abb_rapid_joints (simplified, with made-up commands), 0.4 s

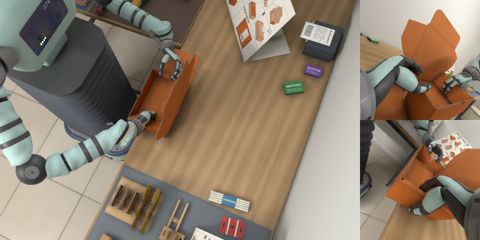R joints 45 45 -64 97 88 -49 -19, 412 -81 28, 0 3 -100, 17 99 3, 43, tips 13 12 104, 18 67 106, 3 70 106. L joints -3 15 -7 91 123 -51 -10, 407 116 73, 6 -98 -17, -99 -3 -15, 33, tips 15 -18 104, 18 -63 105, 4 -64 105. Torso joints 265. Base. Camera 808 -355 1212, -23 27 -94, 90 43 -9
T_ROB_R: MoveAbsJ [44.9,45.2,-64.2,97.2,88.4,-49.4,-19.0], v10, fine, tool0;
T_ROB_R: g_MoveTo 43.3;
T_ROB_R: Set_thumb [12.6,12.4,104.3];
T_ROB_R: Set_index [17.7,66.6,105.6];
T_ROB_R: Set_middle [3.2,70.0,105.6];
T_ROB_L: MoveAbsJ [-2.5,14.7,-7.2,91.4,122.6,-51.1,-9.6], v10, fine, tool0;
T_ROB_L: g_MoveTo 33.3;
T_ROB_L: Set_thumb [15.2,-17.6,104.0];
T_ROB_L: Set_index [17.6,-63.2,105.2];
T_ROB_L: Set_middle [4.1,-63.6,104.8];
Set_torso [265.1];
Set_base [0.0,0.0,0.0];

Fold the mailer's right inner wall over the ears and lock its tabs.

T_ROB_R: MoveAbsJ [44.6,45.4,-64.1,96.9,88.8,-49.1,-19.9], v20, fine, tool0;
T_ROB_R: g_MoveTo 30.6;
T_ROB_R: Set_thumb [13.1,19.5,103.4];
T_ROB_R: Set_index [17.7,61.2,104.6];
T_ROB_R: Set_middle [3.1,66.4,104.6];
T_ROB_L: MoveAbsJ [-2.4,14.6,-7.1,90.9,122.9,-51.4,-9.9], v10, fine, tool0;
T_ROB_L: g_MoveTo 35.2;
T_ROB_L: Set_thumb [12.4,-15.6,104.0];
T_ROB_L: Set_index [17.6,-63.3,105.2];
T_ROB_L: Set_middle [3.9,-63.7,104.3];
Set_base [0.0,0.2,0.0];
